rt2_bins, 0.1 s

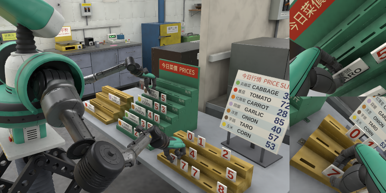R 453 -322 53, 20 0 -98, 98 -1 20, 19, tips 15 30 124, 23 64 125, 6 64 125, -10 40 66, -21 39 59. L 673 79 202, 13 2 -99, -99 1 -13, 2, tips 15 -37 124, 24 -53 126, 6 -54 125, -10 -43 56, -22 -42 51. Base. Camera -191 -930 662, 59 73 -35, 77 -64 -3

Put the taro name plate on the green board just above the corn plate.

0 128 128 128 128 128 128 228 128 130 128 128 126 128 128 126 128 128 128 128 128 128 128 128 128 126 128 128 128 255 128 132 129 128 126 129 128 127 129 128 128 128 128 128 128 128 128 128
